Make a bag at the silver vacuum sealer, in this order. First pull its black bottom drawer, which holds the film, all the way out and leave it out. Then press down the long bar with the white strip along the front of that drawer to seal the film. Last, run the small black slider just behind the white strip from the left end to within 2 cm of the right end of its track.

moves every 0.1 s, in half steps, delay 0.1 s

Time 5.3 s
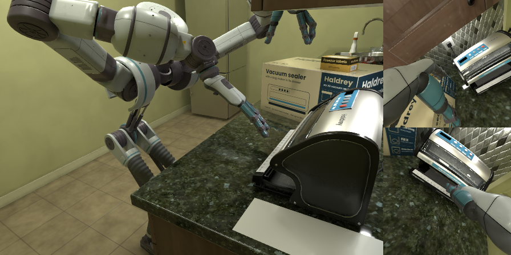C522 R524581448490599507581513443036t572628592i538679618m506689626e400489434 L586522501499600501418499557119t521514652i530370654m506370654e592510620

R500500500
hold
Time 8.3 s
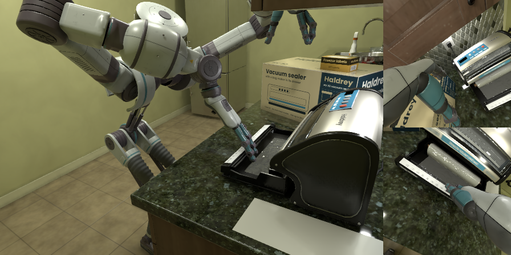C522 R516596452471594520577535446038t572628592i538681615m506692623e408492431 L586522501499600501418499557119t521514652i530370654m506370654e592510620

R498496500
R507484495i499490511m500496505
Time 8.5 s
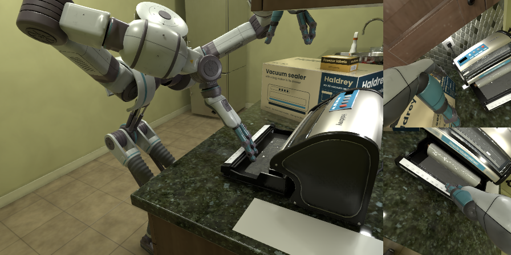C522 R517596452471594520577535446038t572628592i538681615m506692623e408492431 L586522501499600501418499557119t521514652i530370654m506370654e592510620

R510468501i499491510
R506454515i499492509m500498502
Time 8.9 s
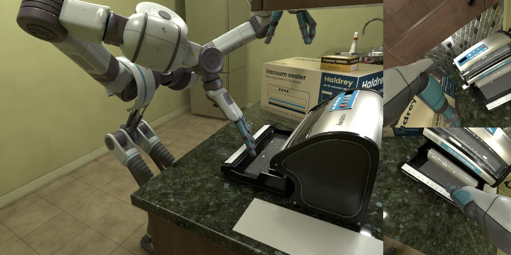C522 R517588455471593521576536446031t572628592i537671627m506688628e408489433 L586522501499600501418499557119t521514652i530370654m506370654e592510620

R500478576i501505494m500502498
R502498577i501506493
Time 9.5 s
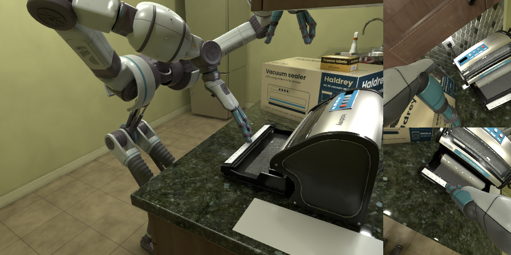C522 R517588470470593520576536446035t572628592i538677619m506690626e413483437 L586522501499600501418499557119t521514652i530370654m506370654e592510620

R493528505
R491530505
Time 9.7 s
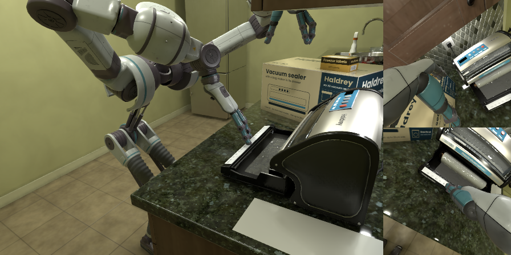C522 R517591471471594520577535446036t572628592i538677619m506692623e414483436 L586521501499600501418499557119t521514652i530370654m506370654e592510620

R492530503
R492530503m500497503e506522483
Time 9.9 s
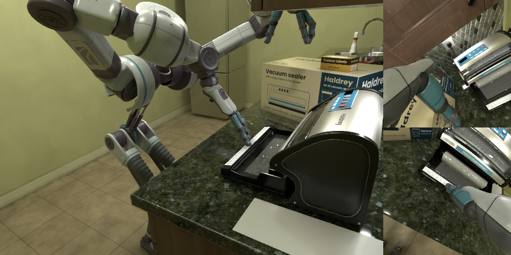C522 R516593471472594519577534446037t572628592i538677619m506693622e414483436 L586521501499600500418499557119t521514652i530370654m506370654e592510620

R496524502m500496504e506526479
Rm500495505
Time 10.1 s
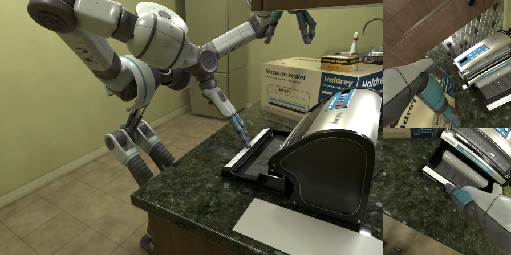C522 R516595471473595518577532446037t572628592i538677619m506694620e414486434 L586522501499600500418499557119t521514652i530370654m506370654e592511620

R498512500
hold
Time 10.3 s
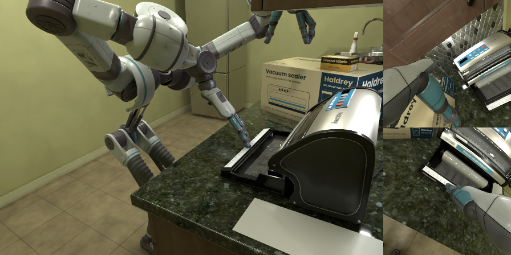C522 R516595471474595518578532446037t572628592i538677619m506694620e414486434 L585521501499600500418499557119t522514652i530370654m506370654e592510620

Rm500495505
Rm500495506
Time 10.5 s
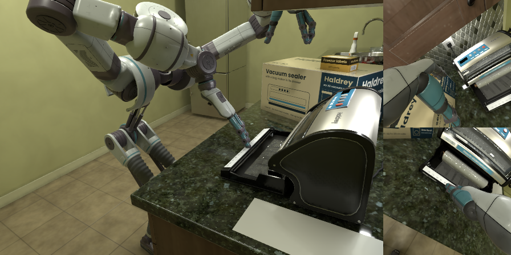C522 R516595471474595518578532445037t572628592i538677619m506694619e414486434 L586521501499600500418499557119t521514652i530370654m506370654e592510620

Rm501494507
Rm501493509
Rm501492510
Rm501492511
hold
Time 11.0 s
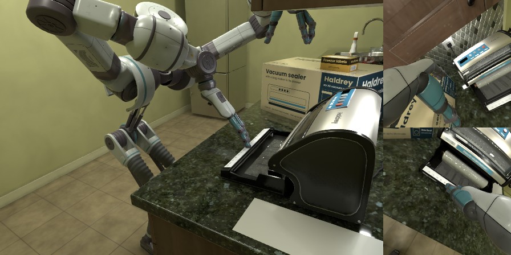C522 R516595471474595518578531445037t572628592i538677619m506694620e414486434 L586521501499600500418499557119t521514652i530370654m506370654e592510620

Rm501490512
Rm501489512
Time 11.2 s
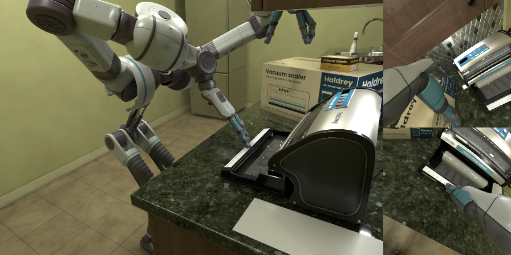C522 R516595471474595518578531445037t572628592i538677619m506693622e414486434 L586521501499600500418499557119t521514652i530370654m506370654e592510620

R498506498m501488514
R500496498m501488513
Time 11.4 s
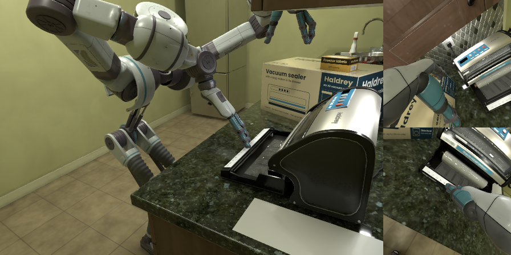C522 R516595471474595517578531445036t572628592i538677619m506692623e414486434 L586521501499600500418499557119t521514652i530370654m506370654e592510620

R502484496
R507476495m500491509
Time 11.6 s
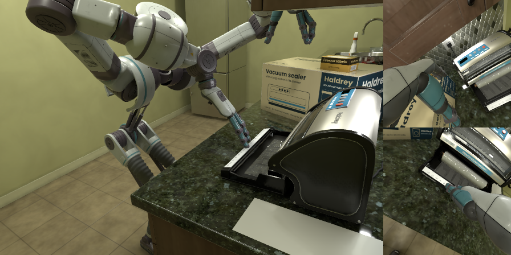C522 R516593471473595518578532446033t572628592i538677619m507686630e413486434 L586522501499600501418499557119t521514652i530370654m506370654e592510620

R511470495m500492507
R516466504504494504500m499496503
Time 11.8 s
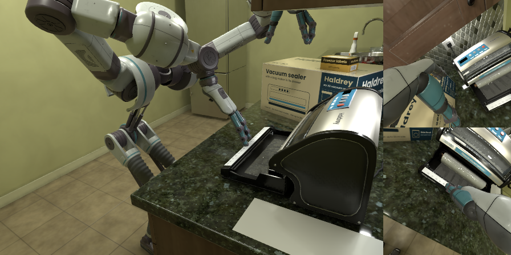C522 R517591470473594519577533446032t572628592i538677619m507684632e413485435 L586522501499600501418499557119t521514652i530370654m506370654e592510620

R523468514502490500500m500498501
R534478536500484498500m500504496e532498499
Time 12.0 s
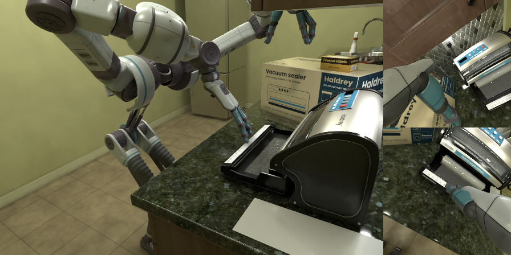C522 R519587472472594518579533448030t572628592i538677619m506680635e413484436 L586522501499600501418499557119t521514652i530370654m506370654e592510620

R545490553499480494500m500508492e549510489
R550500562499478494500m500508493e562518482
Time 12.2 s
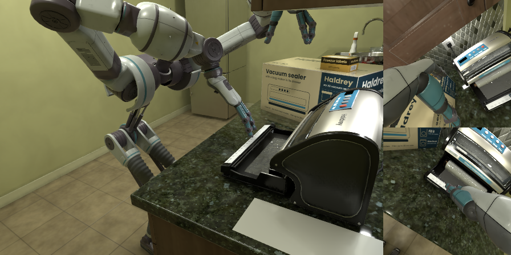C522 R523585476473595515583531454033t572628592i538677619m506684631e418485435 L586521501499600501418499557119t522514652i530370654m506370654e592510620

R552502562499478492500m500505495e564522481
R552504560499478492500e568524485
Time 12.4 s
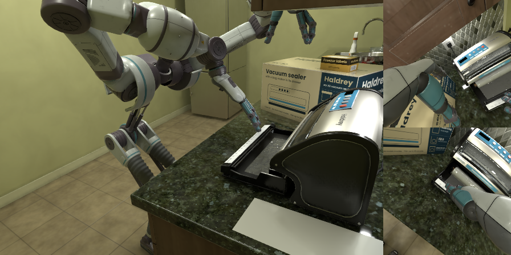C522 R527585481473595513586530458035t572628592i538677619m506689627e421485434 L586521501499600501418499557119t521514652i530370654m506370654e592510620

R552506560499478490500e568534481
R554506560499478490500m500499500e571544477
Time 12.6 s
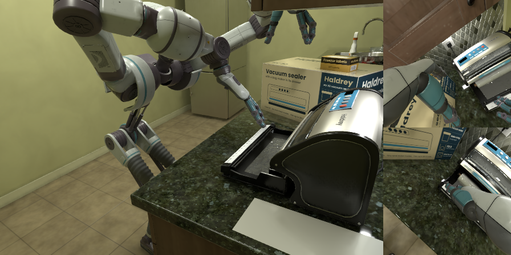C522 R532586487475596510590527465034t572628592i538677619m506686630e428487433 L586522501499600501418499557119t521514652i530370654m506370654e592510620

R552508558499480490500m500499500e570540481
R545518547499480490500m500505494e560540482
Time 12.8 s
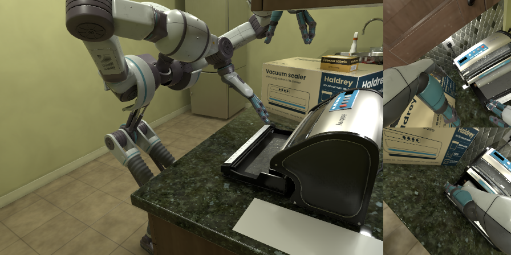C522 R538586492477597507593524471032t572628592i538677619m506684633e436491431 L586521501499600501418499557119t521514652i530370654m506370654e592510620

R534528536497480490500e550542481
R520536522e538538484
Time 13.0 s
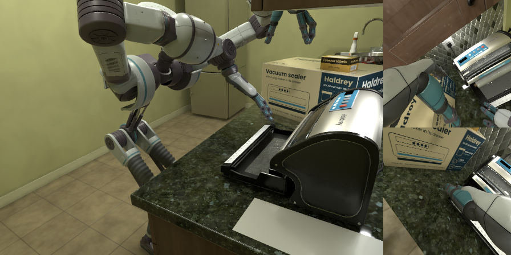C522 R543588497480598505595521478033t572628592i538677619m506685632e443494429 L586522501499600501418499557119t521514652i530370654m506370654e592510620

R511536513m500499500
R502530502m500499500
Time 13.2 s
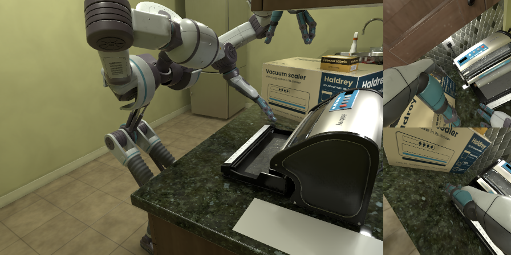C522 R545593499481598503596519481033t572628592i538677619m506686631e448499428 L586522501499600501418499557119t521514652i530370654m506370654e592510620

R496520496
R488510485m500504495
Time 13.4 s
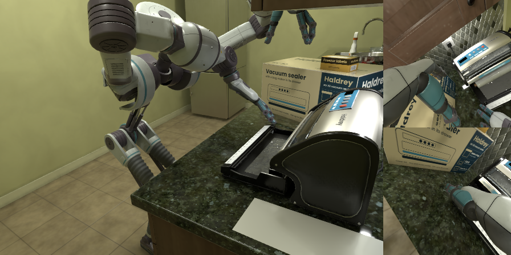C522 R545594499482598503597518481033t572628592i538677619m507685631e449499428 L586522501499600501418499557119t521514652i530370654m506370654e592510620

R479506474502504502500m499504495
R465502452502508504500m497504495
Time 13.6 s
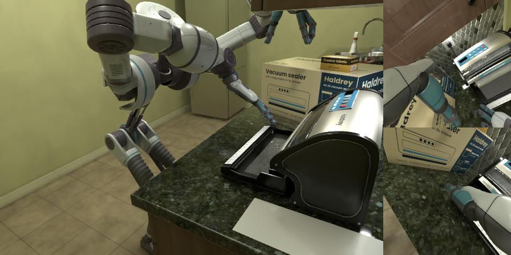C522 R544595498483599503597517482034t572628592i538677619m510688629e448500427 L586522501499600500418499557119t521514652i530370654m506370654e592510620

R453500435501510506500m495503496
R445498426501510506500m496502496e412530473
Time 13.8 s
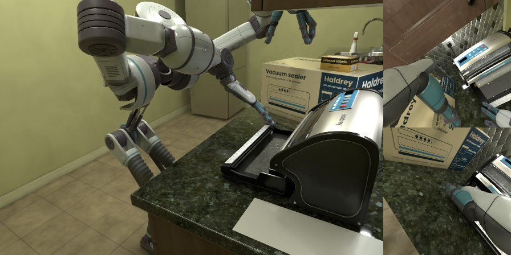C522 R541595493483598504596518479035t572628592i538677619m508689627e443501425 L586522501499600500418499557119t521514652i530370654m506370654e592510620

R446498424501512506500m496502496e410538473
R446498424501512506500m497502495e407526482
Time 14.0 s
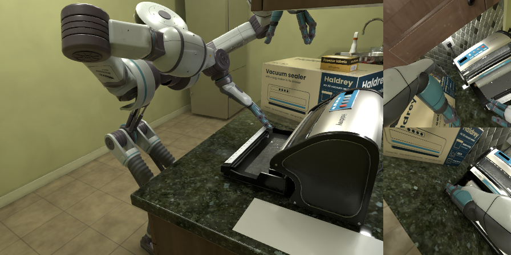C522 R535595486482598505595519476035t572628592i538677619m506690626e434504422 L586522501499600500418499557119t521514652i530370654m506370654e592510620

R446498422501512506500m498502495e409520490
R446496424501510506500m498502495e409528490
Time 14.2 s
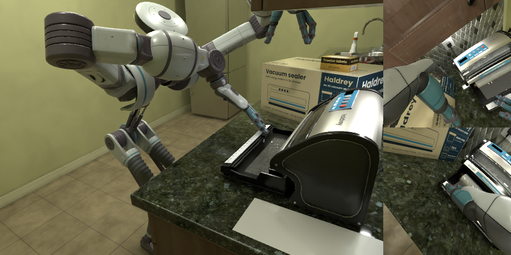C522 R529594478481598506594520473035t572628592i538677619m506690626e424508420 L586522501499600500418499557119t521514652i530370654m506370654e592511620

R448496424499512506500m498504493e413538489
R448496422499512506500m499504491
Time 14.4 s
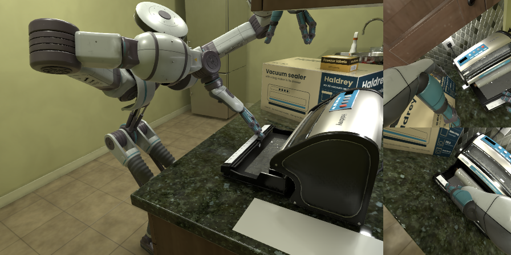C522 R524594471480598508593522470035t572628592i538677619m506690626e414511419 L586521501499600500418499557119t521514652i530370654m506370654e592510620

R448498422500512504500m499505490
R448496422500510504500m499505490
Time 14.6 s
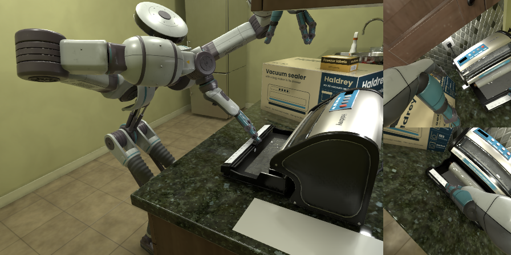C522 R517594461479597509591523466037t572628592i538677619m506694619e401518418 L586522501499600500418499557119t521514652i530370654m506370654e592511620

R448496424500510504500m499502494
R450496424499510506500m499500499
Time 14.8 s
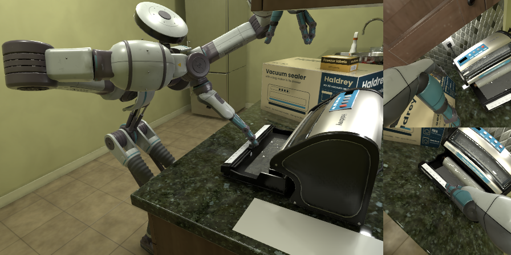C522 R512593454478597510590524463039t572628592i538677619m506697613e392524418 L586522501499600500418499557119t521514652i530370654m506370654e592511620

R452496425500510504500m499498502e435560503
R457496433500510504500m499497504
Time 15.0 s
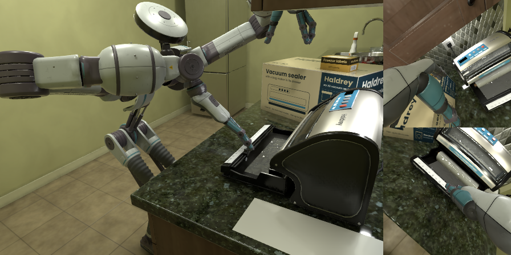C522 R506593446477597511588525460039t572628592i538677619m506696613e385529419 L586522501499600500418499557119t521514652i530370654m506370654e592511620

R463498446500508504500m499497506
R475498465m499496507
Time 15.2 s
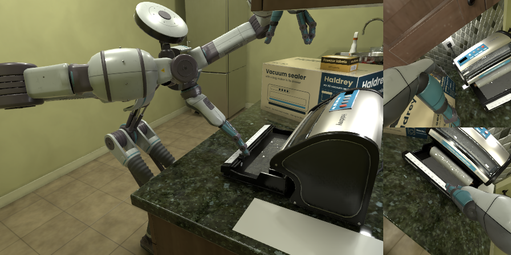C522 R503593441477597512587526458038t572628592i538677619m506696614e380534419 L586522501499600500418499557119t521514652i530370654m506370654e592511620

R486500482m500496508
R495500493500502502500m500494509
